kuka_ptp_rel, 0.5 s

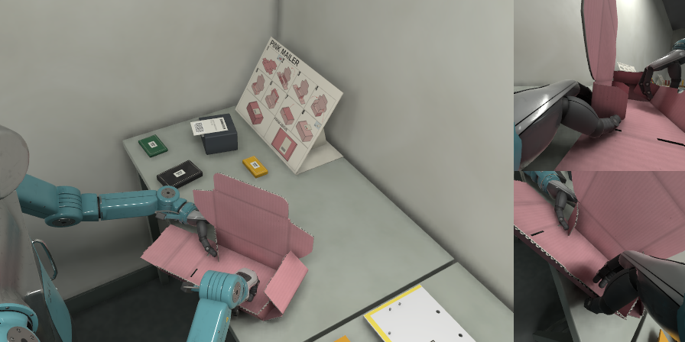R joints 41 28 -40 106 36 -75 13, 516 -120 40, 0 0 -100, 85 53 0, 33, tips 15 18 124, 21 66 125, 4 66 125. L joints 33 17 -24 62 111 -48 -46, 557 70 5, -3 -85 -52, -85 30 -43, 41, tips 36 -28 122, 19 -89 125, 4 -79 125. Torso joints 294. Base. Camera 224 -707 1037, 37 65 -66, 87 -49 0

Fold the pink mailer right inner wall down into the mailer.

R: GRIP(24.6)
R: SET_index({index_x 0.0, index_y -8.0, index_z 0.1})
R: SET_middle({middle_x 0.0, middle_y -7.8, middle_z 0.1})
L: GRIP(50.8)
